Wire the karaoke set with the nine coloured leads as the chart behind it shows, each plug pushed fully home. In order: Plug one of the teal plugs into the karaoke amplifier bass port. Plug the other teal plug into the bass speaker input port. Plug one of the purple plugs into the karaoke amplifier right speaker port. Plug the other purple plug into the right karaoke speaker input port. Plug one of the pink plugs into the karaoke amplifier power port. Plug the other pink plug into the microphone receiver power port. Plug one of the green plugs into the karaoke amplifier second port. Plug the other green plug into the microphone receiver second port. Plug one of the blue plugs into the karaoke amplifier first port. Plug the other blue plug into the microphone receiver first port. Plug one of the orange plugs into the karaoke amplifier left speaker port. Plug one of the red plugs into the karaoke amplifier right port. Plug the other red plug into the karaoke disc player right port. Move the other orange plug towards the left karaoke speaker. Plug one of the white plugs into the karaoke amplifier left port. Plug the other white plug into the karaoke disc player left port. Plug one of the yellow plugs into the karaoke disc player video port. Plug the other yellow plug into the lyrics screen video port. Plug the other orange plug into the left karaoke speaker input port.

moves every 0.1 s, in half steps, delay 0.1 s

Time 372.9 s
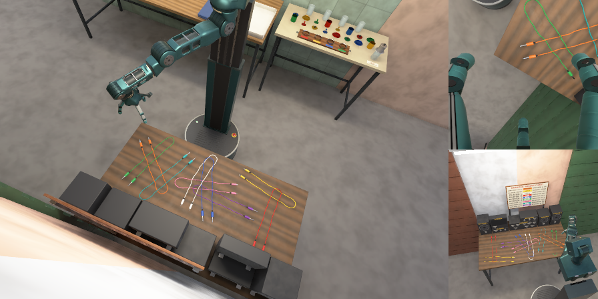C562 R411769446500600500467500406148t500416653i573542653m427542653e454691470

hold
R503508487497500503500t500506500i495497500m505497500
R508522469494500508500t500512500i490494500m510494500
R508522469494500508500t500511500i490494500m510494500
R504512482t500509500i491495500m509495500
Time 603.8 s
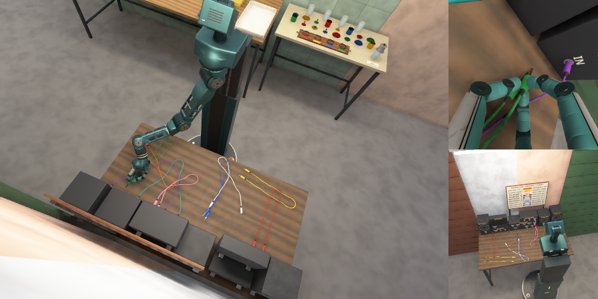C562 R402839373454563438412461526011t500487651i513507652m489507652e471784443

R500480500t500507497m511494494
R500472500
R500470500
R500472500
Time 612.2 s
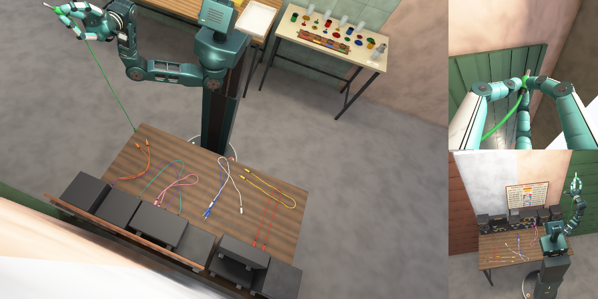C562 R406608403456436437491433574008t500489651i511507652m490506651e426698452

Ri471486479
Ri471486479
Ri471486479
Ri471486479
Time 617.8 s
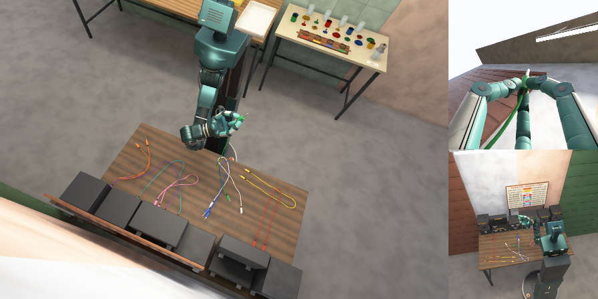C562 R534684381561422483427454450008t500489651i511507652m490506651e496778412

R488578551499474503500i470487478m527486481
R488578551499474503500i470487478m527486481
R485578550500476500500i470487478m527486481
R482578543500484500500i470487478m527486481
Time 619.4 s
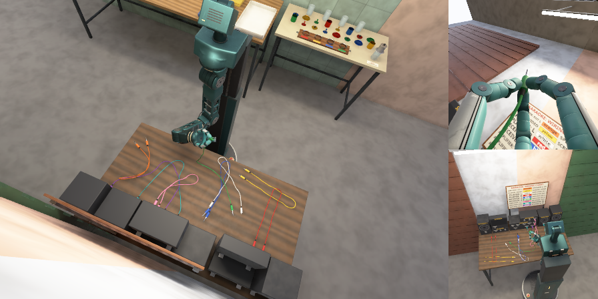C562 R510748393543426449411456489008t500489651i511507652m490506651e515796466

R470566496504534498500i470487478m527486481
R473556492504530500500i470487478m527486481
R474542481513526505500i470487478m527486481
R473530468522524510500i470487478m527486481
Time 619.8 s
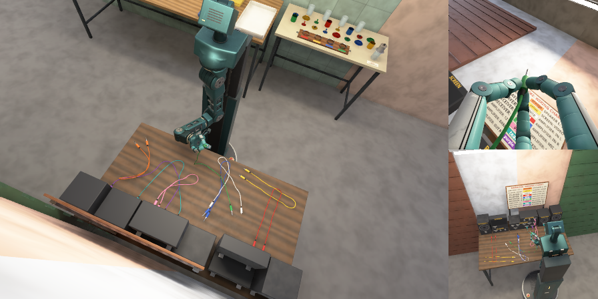C562 R503761390531429437411455507008t500489651i511507652m490506651e520795470

R475526463526522510500i470487478m527486481
R475528463528522510500i470487478m527486481
R475530463529524507500i470487478m527486481
R474530461528524505500i470487478m527486481
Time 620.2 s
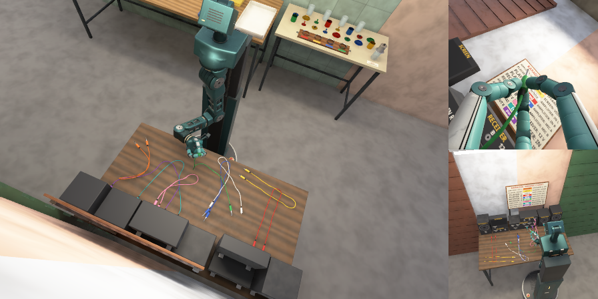C562 R498766383525443421416447511008t500489651i511507652m490506651e521795470

R474532461528522503500t499519489i470487478m527486481
R474534461529522502500t499519489i470487478m527486481
R473536459531522502500i470487478m527486481
R478534464526520500500i470487478m527486481
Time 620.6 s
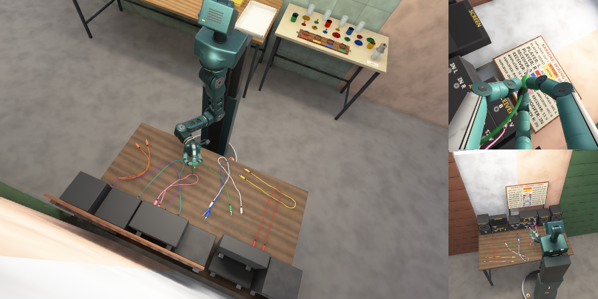C562 R492774373511462408419443513008t500489651i511507652m490506651e521795471

R487520480515512500500i470487478m527486481
Rt499520488i470487477m527486480
Rt499520488i470487477m527486480
Ri470487478m527486481
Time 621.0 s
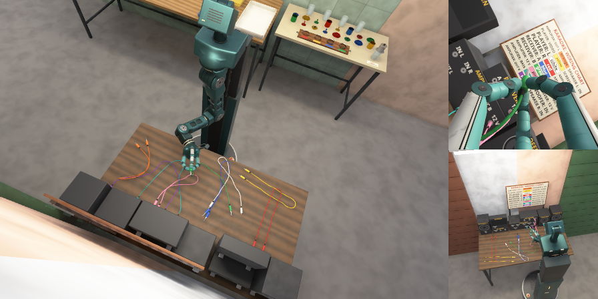C562 R489778370504471404420441514008t500489651i511507652m490506651e521795472

R498504495502502499500i470487478m527486481
R489520479514510496500i470487478m527486481
R480536463524518496500t499519488i470487477m527486480
R474544457528522494500t499519488i470487477m527486480
R473548453527524492500t499519489i470487478m527486481
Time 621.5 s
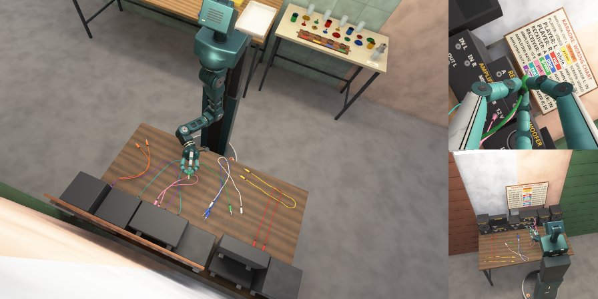C562 R486784364495483402420441514008t500489651i511507652m490506651e518795471

R472552451528522490500t499519489i470487478m527486481
R471556449527522488500t499519489i470487478m527486480
R470560446527522486500t499519489i470487478m527486480
R469564444525522487500i470487477m527486480
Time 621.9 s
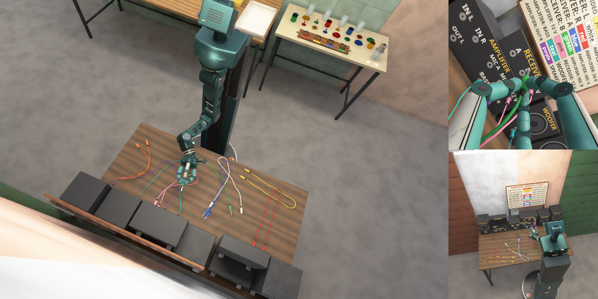C562 R480794354480501402419444516008t500489651i511507652m490506651e514796467

R468570442522520486500i470487477m527486480
R470572441520518487500t499519489i470487478m527486481
R474566446515514489500t499519489i470488478m527486480
R478554455509508492500t500520488i473484479
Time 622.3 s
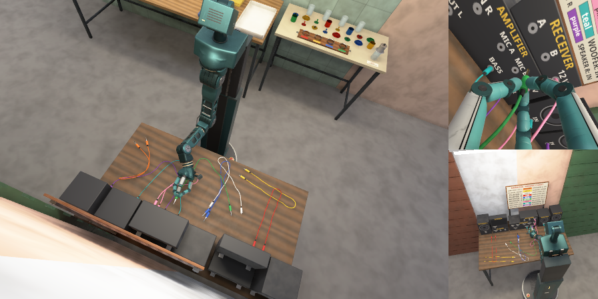C562 R472811340465521409416450521008t500489651i511507652m490506651e507796454

R484542468507504495500
R490528478
R495514489
R499504498
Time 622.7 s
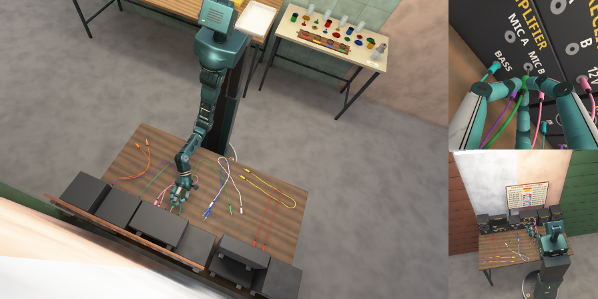C562 R469819334463525411415452521008t500489651i511507652m490506651e504795449

hold
hold
R497502493498502501500
R494502487496504502500
R497502488
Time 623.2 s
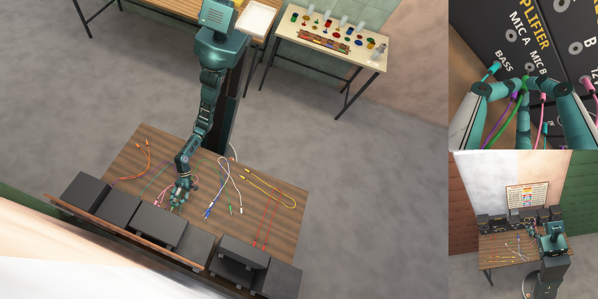C562 R469820333463525411415452522008t500489651i511507652m490506651e504795448

R499500492498502501500
R497500493
R496500491
hold
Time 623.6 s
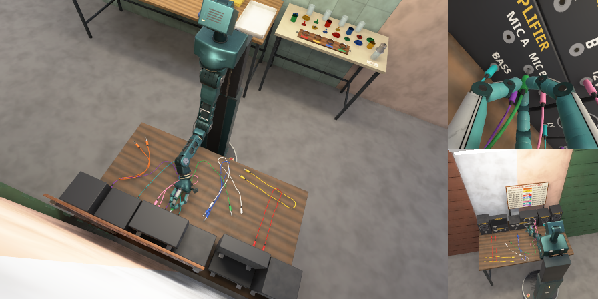C562 R468820331461523411416451524008t500489651i511507652m490506651e503794447

R498500496
hold
hold
R498498496
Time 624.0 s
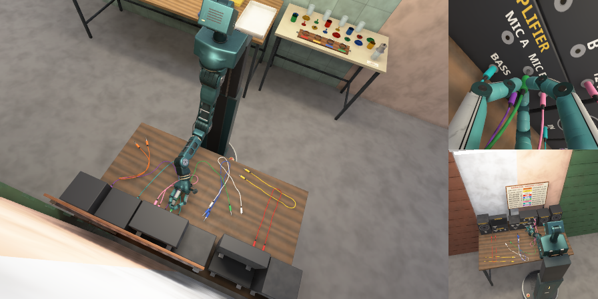C562 R468820330461523411416451524008t500489651i511507652m490506651e503794446

R497498493
R496500491
R494500492
R494498492
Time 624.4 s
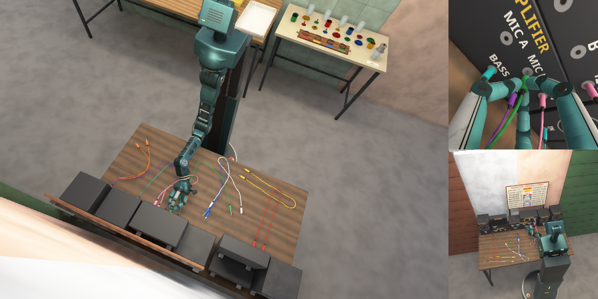C562 R467820329461523411416451524008t500489651i511507652m490506651e502794444

R493500490
R494500487
R494500485
R494500485
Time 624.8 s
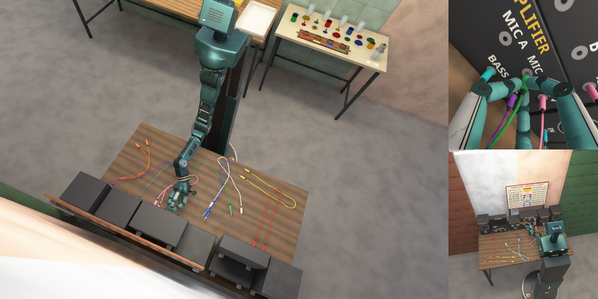C562 R467820328461523411416451524008t500489651i511507652m490506651e502793443

R494498487
hold
hold
R493498490
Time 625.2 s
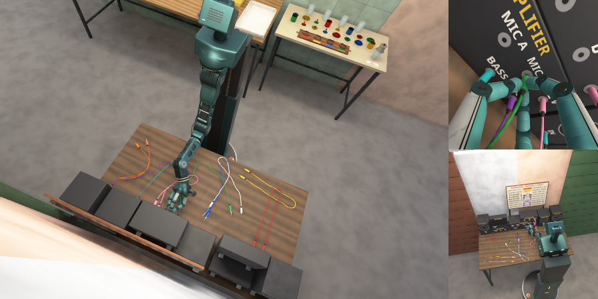C562 R466820327461523411416451524008t500489651i511507652m490506651e501793442

R492496491
R491496489
R489496485
R488496481
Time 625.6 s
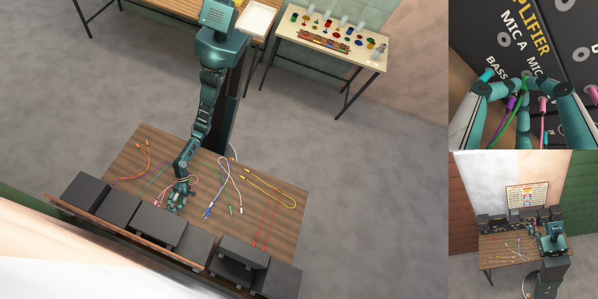C562 R466820326461524411416451524008t500489651i511507652m490506651e501793442

R487496480
R488498477
R488498477
R489496481
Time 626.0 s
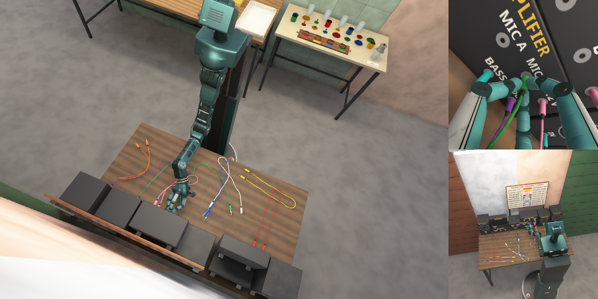C562 R465820325461523411416451524008t500489651i511507652m490506651e500792440

R490496482
hold
hold
hold
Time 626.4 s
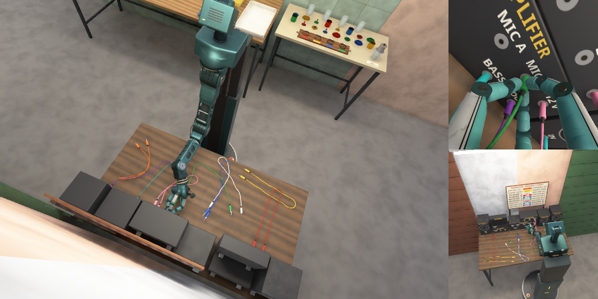C562 R465820324461524411416452524008t500489651i511506652m490506651e500792439

R495496493t500510495i485492492m514492492
R498496501t500499500i499500500m501500500
R498496501i501500500m499500500
R499494503t500499500i501501500m499500500
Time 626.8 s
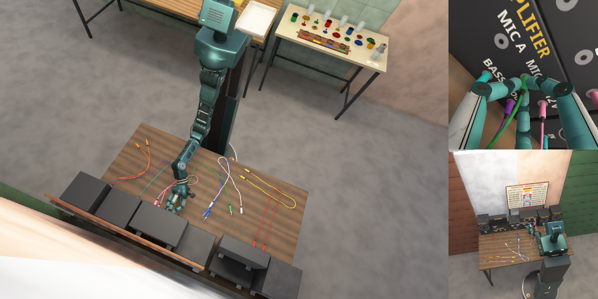C562 R465820324461523411416451524010t500487651i512507652m489506652e500792440

R501488508t500499499i501501499m499501499
R505478515t500499499i502501499m499501499
R510464528t500496499i504502500m496502499
R519456540500498500500t500497500m497502500
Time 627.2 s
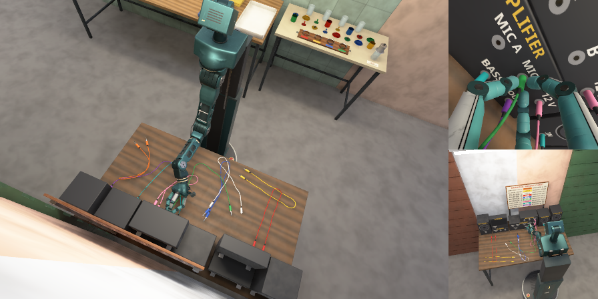C562 R466817326461523411416451524015t500484651i514508651m486508652e502793443

R551464541504492498500
R581478535507488497500t500499501
R599496522511482495500
R605510511511478495500m500500501
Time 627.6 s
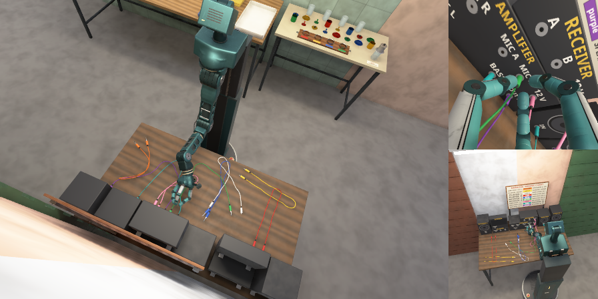C562 R476810334466526410414452518022t500481652i516509652m483510652e505795450

R605520504512478497500
R605524506514478496500
R602526510514476498500
R602528514514476498500
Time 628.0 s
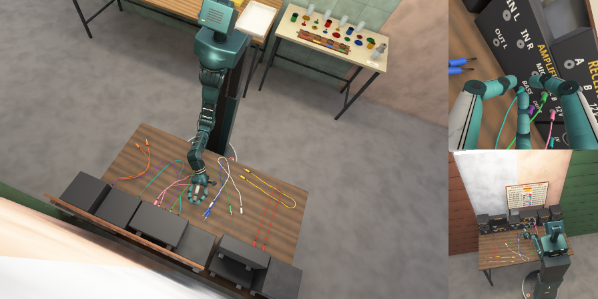C562 R499814336481536409412453500022t500480652i516510652m483510653e508795453

R602532519514476498500
R599536522514474498500
R594538526514474498500
R592540532515476500500
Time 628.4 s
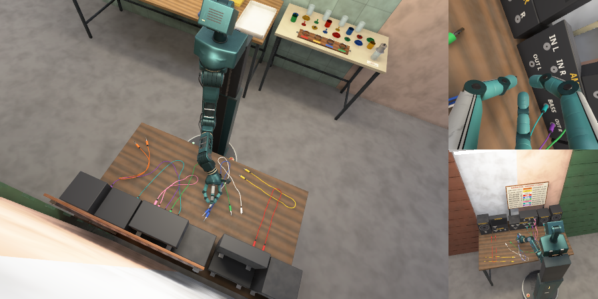C562 R524822341500547411413456477022t500480652i516510652m483510653e511796453

R579540531513478501500
R562538527511482500500
R543534518509486500500
R525528513
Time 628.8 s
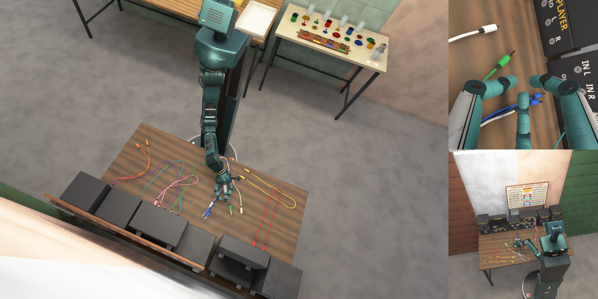C562 R539830347511554416418458462022t500480652i516510652m483510653e512796454

R511516506502496499500
hold
hold
hold
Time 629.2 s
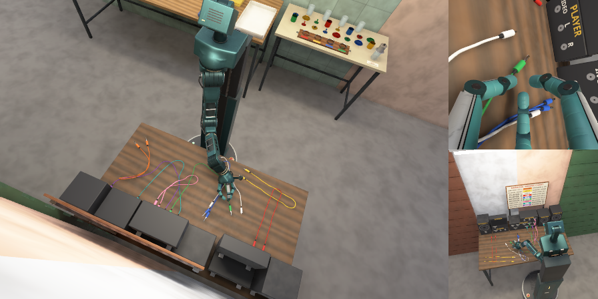C562 R543834348514556418419459458022t500480652i516510652m483510653e512796454

R500500500
R505500491504500500500
R512502477510502502500
R516504467512502503500
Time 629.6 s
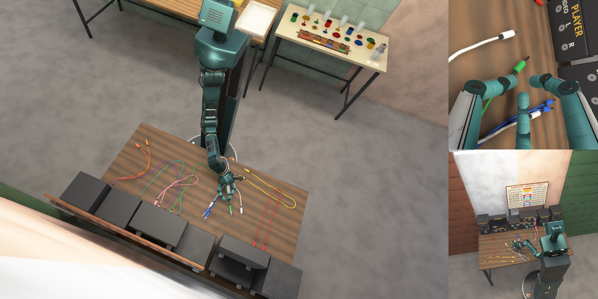C562 R544834347514557419419459457022t500480652i516510652m483510653e512795453

R520504465514502503500
R516508467512502501500
R510516472
R505522481
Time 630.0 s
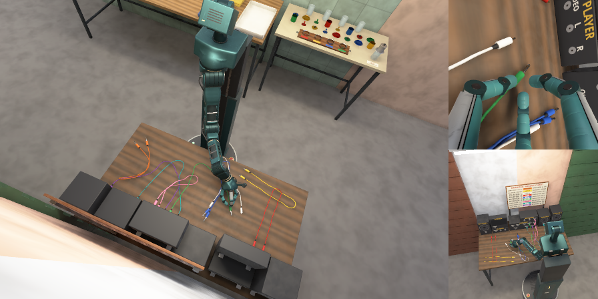C562 R547836339511564424419462455022t500480652i516510652m483510653e515793440

R502522490
R500518496
R500514500
R500508500
